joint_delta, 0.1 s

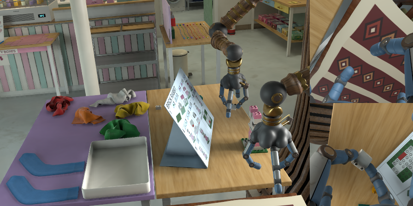R joints 24 48 -106 112 46 -93 118, 411 77 110, 0 0 -100, 90 -44 0, 26, tips 0 -22 178, 122 0 174, 0 23 178, -121 0 174. L joints 96 80 -114 94 77 -67 -6, 452 707 158, 0 0 -100, -99 15 0, 53, tips 0 36 166, 146 0 158, 0 -36 166, -146 0 158. Torso joints 530. Base. Camera 858 1739 909, -2 -91 -41, -99 6 -8

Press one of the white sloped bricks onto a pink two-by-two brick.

R422511554494524475499485t500511494i493500503m500485492r506500503 L501500500501500500501500t500500500i500500500m500500499r500500501 B500500500
